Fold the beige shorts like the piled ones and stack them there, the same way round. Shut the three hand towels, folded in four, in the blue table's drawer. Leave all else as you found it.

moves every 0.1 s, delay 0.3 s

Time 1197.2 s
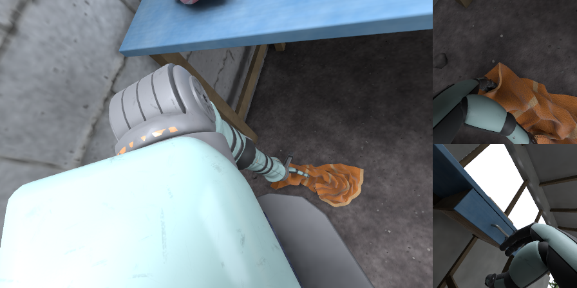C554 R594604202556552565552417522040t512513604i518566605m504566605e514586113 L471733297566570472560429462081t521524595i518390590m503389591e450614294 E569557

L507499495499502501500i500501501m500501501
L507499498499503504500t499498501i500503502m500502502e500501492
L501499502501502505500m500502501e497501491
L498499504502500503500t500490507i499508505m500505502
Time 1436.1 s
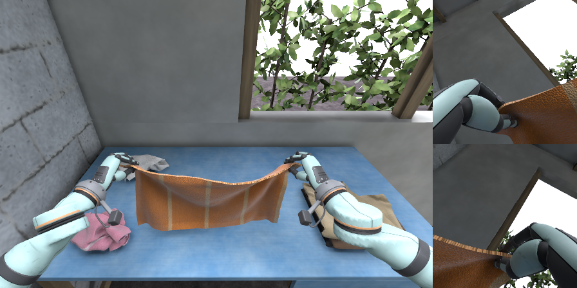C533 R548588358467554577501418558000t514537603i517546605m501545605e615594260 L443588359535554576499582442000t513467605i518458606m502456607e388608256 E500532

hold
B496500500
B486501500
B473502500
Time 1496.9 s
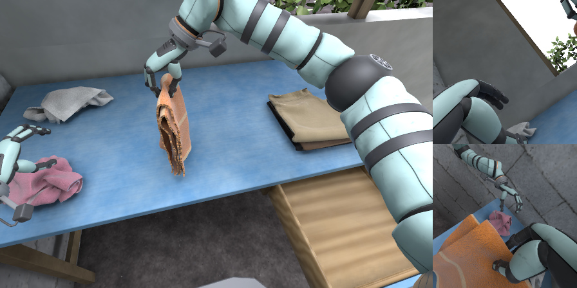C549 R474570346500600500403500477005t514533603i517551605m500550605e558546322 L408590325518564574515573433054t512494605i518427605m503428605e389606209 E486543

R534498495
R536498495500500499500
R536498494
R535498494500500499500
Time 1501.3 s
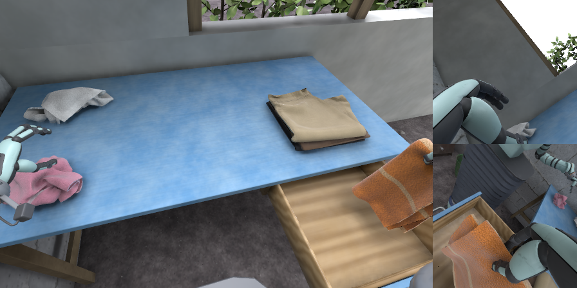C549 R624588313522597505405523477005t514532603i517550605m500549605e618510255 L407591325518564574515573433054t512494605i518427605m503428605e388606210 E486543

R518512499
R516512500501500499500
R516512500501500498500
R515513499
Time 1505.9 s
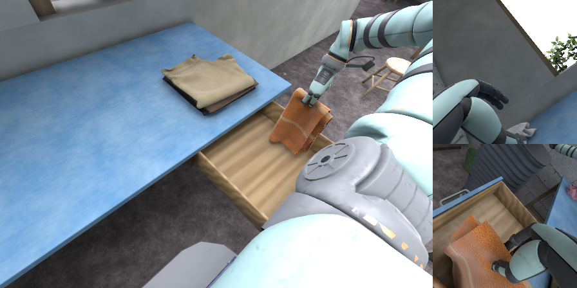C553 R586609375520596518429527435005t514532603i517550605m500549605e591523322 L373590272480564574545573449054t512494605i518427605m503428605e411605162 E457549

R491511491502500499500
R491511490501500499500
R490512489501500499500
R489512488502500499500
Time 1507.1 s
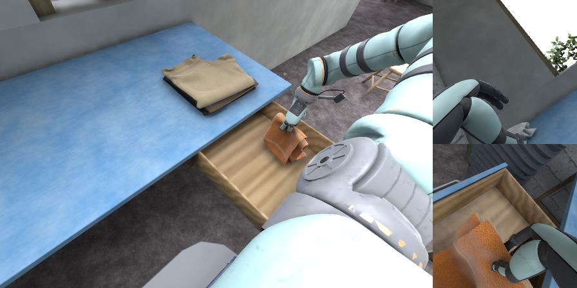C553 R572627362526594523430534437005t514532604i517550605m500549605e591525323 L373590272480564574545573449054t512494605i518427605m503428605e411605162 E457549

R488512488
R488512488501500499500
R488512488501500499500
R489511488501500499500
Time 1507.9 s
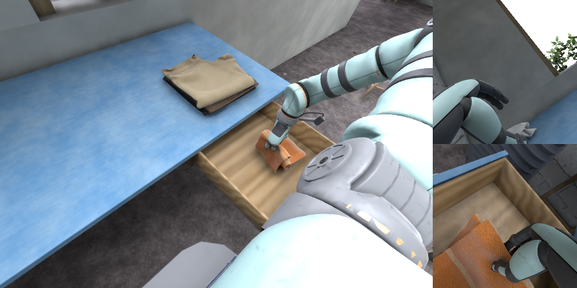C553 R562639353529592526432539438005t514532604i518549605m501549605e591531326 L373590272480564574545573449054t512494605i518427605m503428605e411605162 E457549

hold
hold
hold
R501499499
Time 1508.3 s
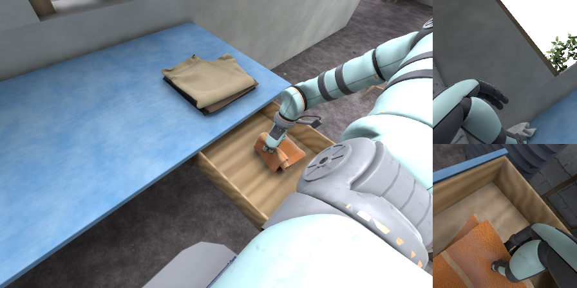C553 R561640352529592526432539438005t514532604i518549605m501549605e591531326 L373590272480564574545573449054t512494605i518427605m503428605e411605162 E457549

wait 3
R497501497501500499500
R494505494
R492508491501500499500
R490510490502500499500
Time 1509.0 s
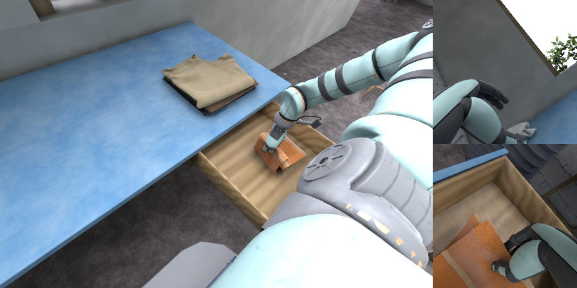C553 R561640352529592526432539438005t514532604i518549605m501549605e591532326 L373590272480564574545573449054t512494605i518427605m503428605e411605162 E457549

R489510489502500498500
R490510489502500498500
R490510490502500498500
R490510490502500498500
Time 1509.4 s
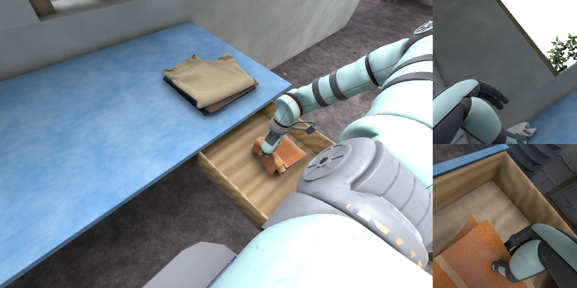C553 R557645349531591528433542439005t514532604i518549605m501549605e590536328 L373590272480564574545573449054t512494605i518427605m503428605e411605162 E457549

R491509490502500498500
R492508491502500499500
R493508492502500499500e495508505
R493508491501500498500
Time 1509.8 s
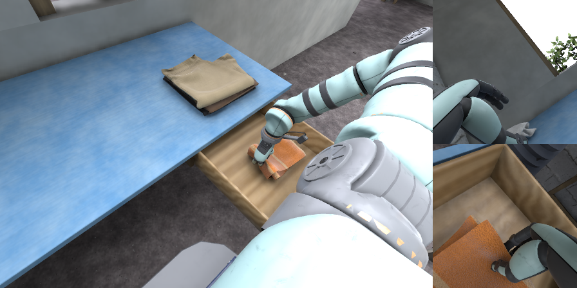C553 R553650345534589530434545440005t514531604i518549605m501549605e589541330 L373590272480564574545573449054t512494605i518427605m503428605e411605162 E457549

R492507492501500498500
R492507492502500499500
R493507493502500499500
R494507493502501499500
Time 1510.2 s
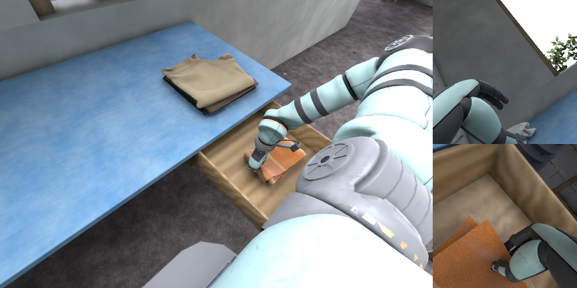C553 R549654341536588532435548441005t514531604i518549605m501549605e587546332 L373589272480564574545573449054t512494605i518427605m503428605e411605162 E457549

R495506494502500498500
R495506494
R496504495501500499500
R498502497
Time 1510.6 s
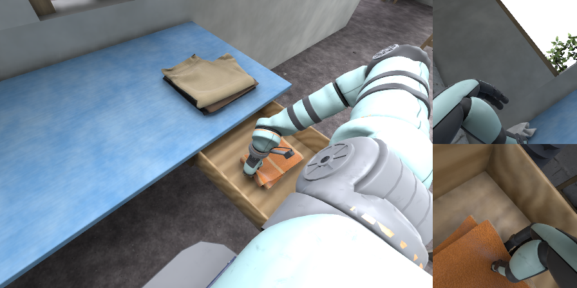C553 R546658339538586534436551443005t514531604i518549605m501549605e586550333 L373589272480564574545573449054t512494605i518427605m503428605e411605162 E457549

R499500498t505539475
hold
hold
Rt504538476i498473485m503486493
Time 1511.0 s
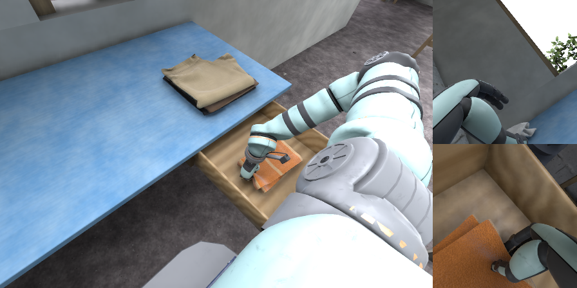C553 R545660337539585535437553443005t514531604i518549605m501549605e585553333 L373589272480564574545573449054t512494605i518427605m503428605e411605162 E457549

Rt503529484i499480490m503491495
Rt500509496i500495497m502500499
Rt498493500i500506500m501506500
Rt498491500i501507500m500507500
Rt497491500i500507500m500506500
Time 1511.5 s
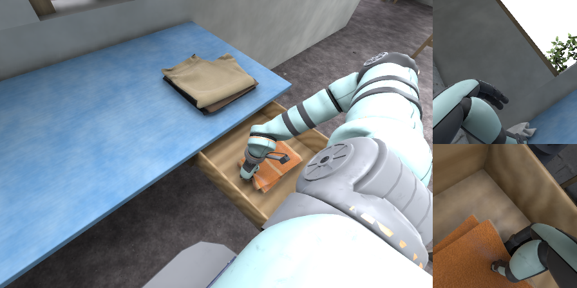C553 R545660337539585535437553443006t515531604i517550605m503550605e585553333 L373589272480564574545573449054t512494605i518427605m503428605e411605162 E457549

Rt498492500
Rt499497500i500501500m500501500
Rt500497500i500502500m500502500
R500498499t500495500i500505500m500506500
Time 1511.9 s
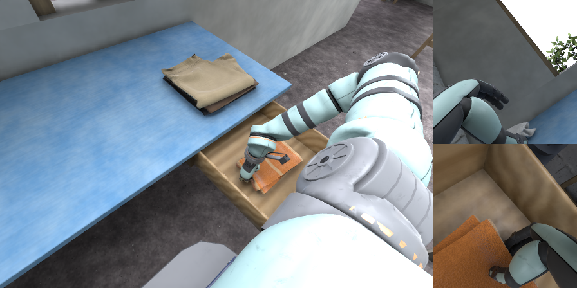C553 R545660337539585535437553443023t512522604i518557605m503557605e585553333 L373589272480564574545573449054t512494605i518427605m503428605e411605162 E457549

Rt500497500i500504500m500504500
R499497498t500492500i500508500m500508500
Rt500492500i500508500m500508500
R499498498
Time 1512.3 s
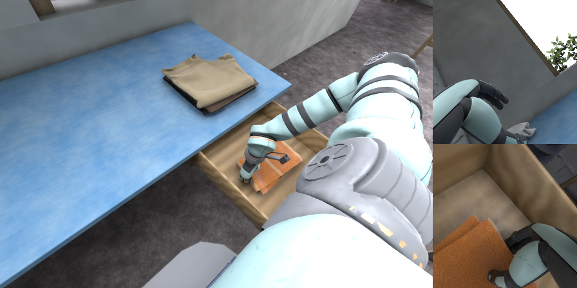C553 R545660337539585535437553443031t512517604i518561605m503562605e585553333 L373589272480564574545573449054t512494605i518427605m503428605e411605162 E457549

hold
hold
hold
hold
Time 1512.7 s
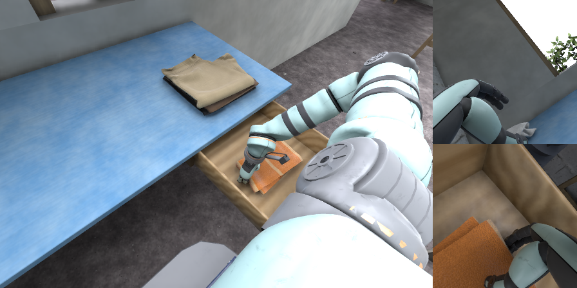C553 R544659337539585535437553443047t512510604i518569605m503569605e585553333 L373589272480564574545573449054t512494605i518427605m503428605e411605162 E457549

R498498497
R496498495499500501500
R495497494497500503500
R494495494497500503500
R495493495497500504500
R497491496496500505500
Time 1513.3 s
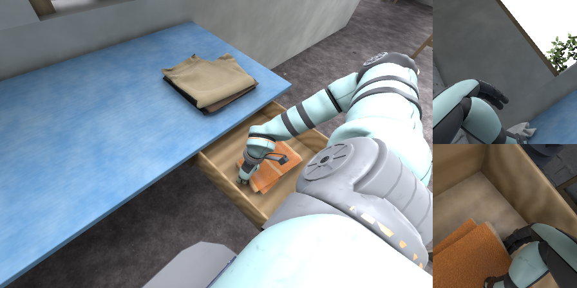C553 R543659336538586534436551442047t512509604i518569605m503569605e585553333 L373589272480564574545573449054t512494605i518427605m503428605e411605162 E457549

R498487497495500505500
R498484498495500505500
R499482499495500505500
R500480499495500505500
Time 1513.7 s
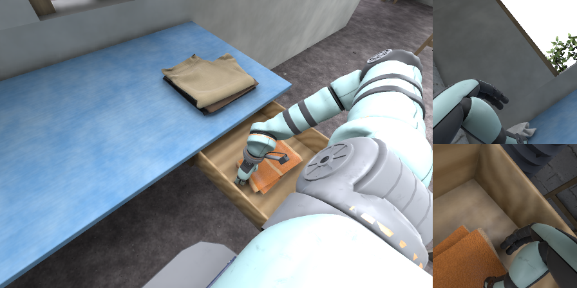C553 R541657334533589530434545440047t512509604i518569605m503569605e586551333 L373589272480564574545573449054t512494605i518427605m503428605e411605162 E457549

R501479499496500505500
R502479500496500504500
R502478500497500503500
R502478501497500503500
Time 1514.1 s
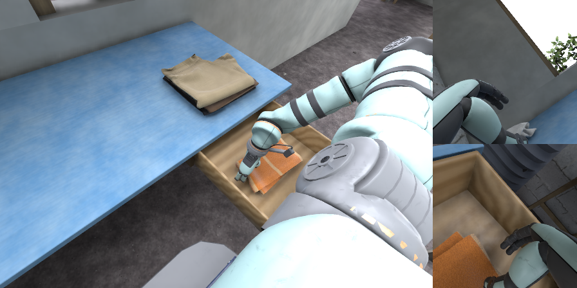C553 R540648333525594523430534437047t512509604i518569605m503570605e588541331 L373589272480564574545573449054t512494605i518427605m503428605e411605162 E457549

R502482501497500502500
R501487500498500502500
R501493500
hold
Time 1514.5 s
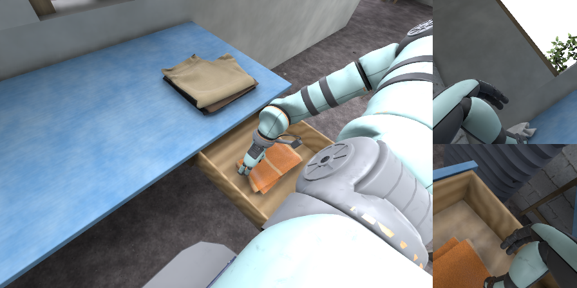C553 R541639334520596518429527435047t512509604i518569605m503570605e590534328 L373589272480564574545573449054t512494605i518427605m503428605e411605162 E457549

hold
hold
R499492498500501500500
R497485497500502501500t501498500i500502500m500502500
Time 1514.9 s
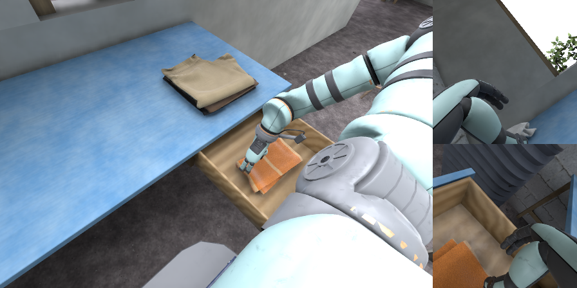C553 R541637334519597517428525435047t512509604i518569605m503570605e590533327 L373589272480564574545573449054t512494605i518427605m503428605e411605162 E457549

R495478497499502502500
R492472496498502502500
R492469496498503502500t500498500i500502500m500502500
R492470496498503502500
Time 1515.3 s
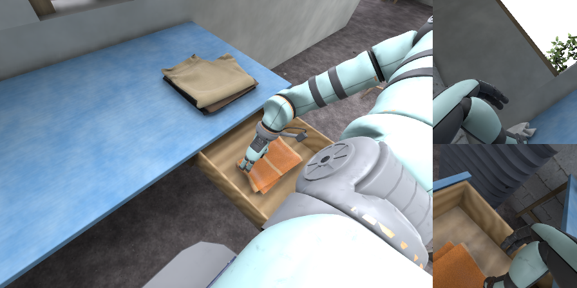C553 R539632333518597516427524437049t513508604i518570605m503571605e590528325 L373589272480564574545573449054t512494605i518427605m503428605e411605162 E457549

R492470496498503502500t500498500i500502500m500502500
R493471495498503502500
R494477496498502502500t500498500i500502500
R496485497498501502500
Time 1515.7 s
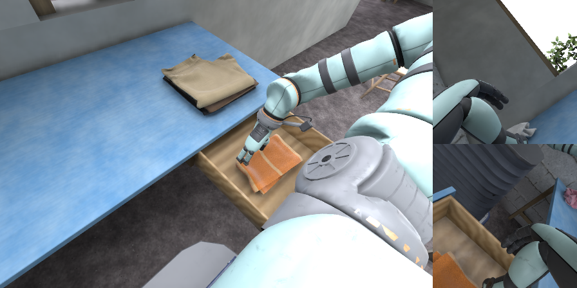C553 R536619332516598513423520439053t513507604i518572605m503572605e591520320 L373589272480564574545573449054t512494605i518427605m503428605e411605162 E457549

R499492499
hold
hold
hold
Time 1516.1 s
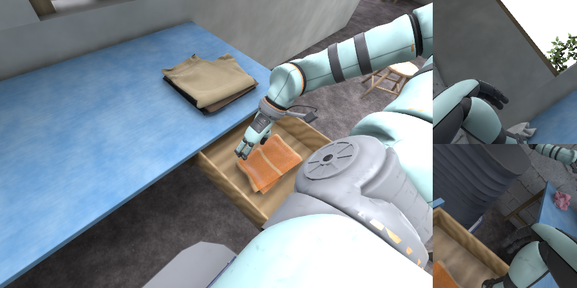C553 R534612331514599510421517441056t513505604i518574605m503573605e592516317 L373589272480564574545573449054t512494605i518427605m503428605e411605162 E457549

R500499499
R497499498499502501500
R491499495496504502500
R486499492493505504500
R485499492492505504500
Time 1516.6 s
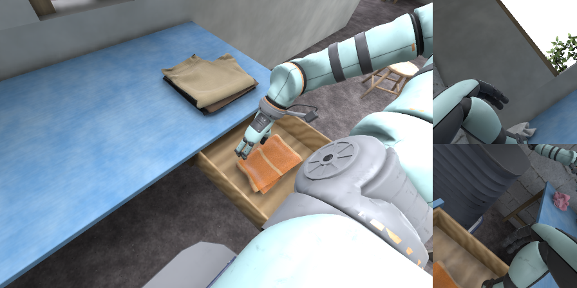C553 R533612331513599509421516441056t513505604i518574605m503573605e592516318 L373589272480564574545573449054t512494605i518427605m503428605e411605162 E457549

R486499492492506504500
R486498492493506504500
R486498492493506504500
R486498493492506504500
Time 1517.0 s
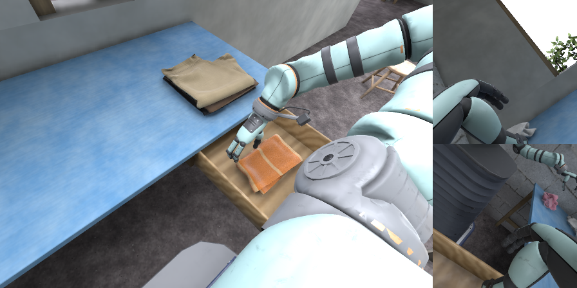C553 R526612327508600497415505447056t513505604i518574605m503573605e591520321 L373589272480564574545573449054t512494605i518427605m503428605e411605162 E457549

R486497493492506504500
R486496494492506504500
R486496494492506504500
R486496493492506504500
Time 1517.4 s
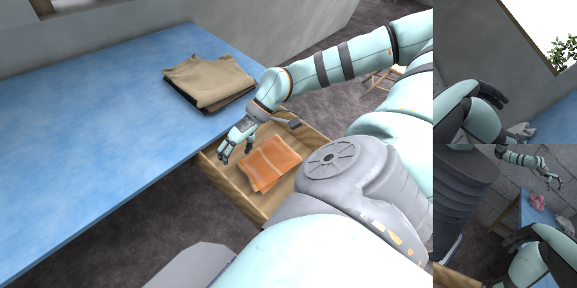C553 R520611324501599485411494455056t513505604i518574605m503573605e590523323 L373589272480564574545573449054t512494605i518427605m503428605e411605162 E457549

R486496493492506504500
R487496494492506504500
R487495495492506504500
R487495495492506504500
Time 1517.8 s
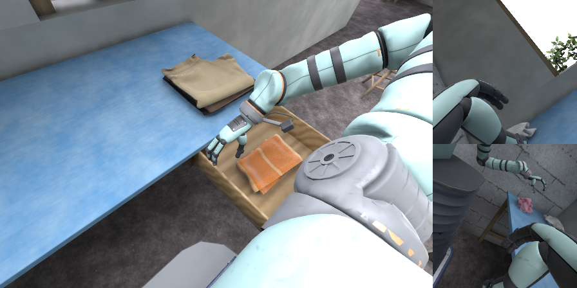C553 R513610321494596473408484465056t513505604i518574605m503573605e589527326 L373589272480564574545573449054t512494605i518427605m503428605e411605162 E457549

R487495496491506504500
R487495496491506503500
R488494496492507503500
R488494496491507504500
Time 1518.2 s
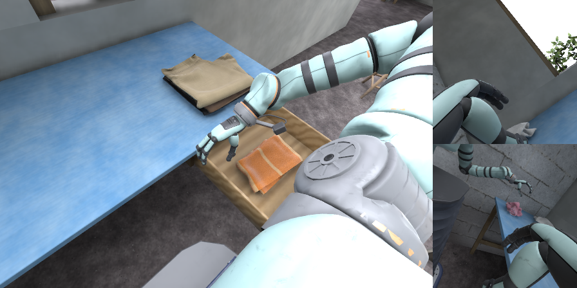C553 R507608319485591461406475476056t513505604i518574605m503573605e588530328 L373589272480564574545573449054t512494605i518427605m503428605e411605162 E457549

R488494497491506504500
R488493498491506503500
R488493498491506503500
R489493498491507503500
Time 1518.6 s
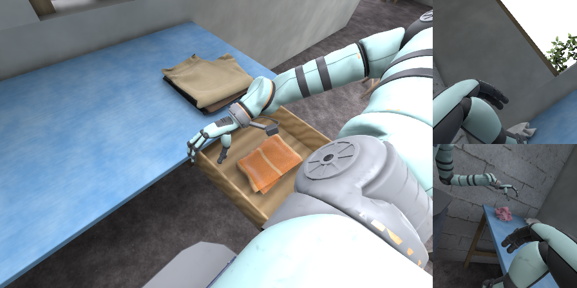C553 R501606318476584451406468489056t513505604i518574605m503573605e588533330 L373589272480564574545573449054t512494605i518427605m503428605e411605162 E457549

R489493499491507503500e496505504
R489493499491506503500
R489493500491506503500
R490493500490506503500
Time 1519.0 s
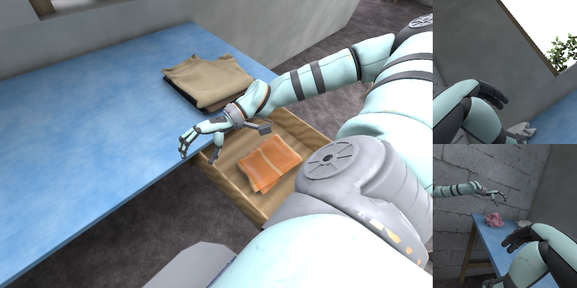C553 R495603317468575443407463504056t513505604i518574605m503573605e586536331 L373589272480564574545573449054t512494605i518427605m503428605e411605162 E457549

R491493501490507503500
R491493502490507503500
R491493502490506503500
R491493502490506502500
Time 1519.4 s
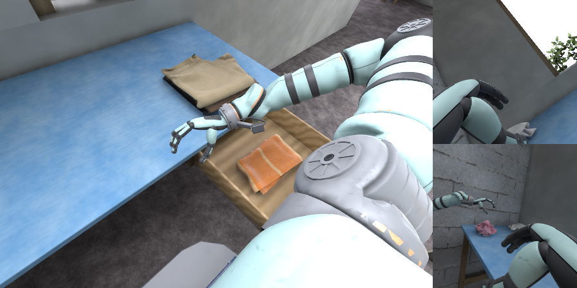C553 R490600318459564436410461518056t513505604i518574605m503573605e585539332 L373589272480564574545573449054t512494605i518427605m503428605e411605162 E457549

R491493503490507502500
R492493504490507503500
R493493504490506503500
R493493504490506503500
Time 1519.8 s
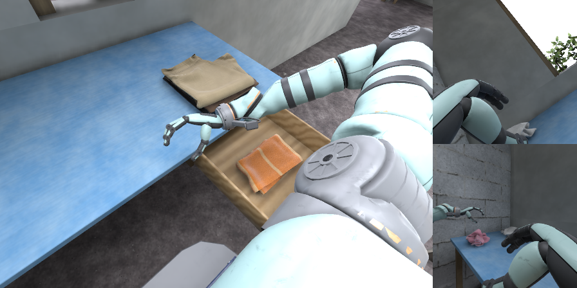C553 R485597319450552431414461533056t513505604i518574605m503573605e585542333 L373589272480564574545573449054t512494605i518427605m503428605e411605162 E457549

R493493505490506503500
R494493506490506502500
R494494506490506502500
R494494506489506503500
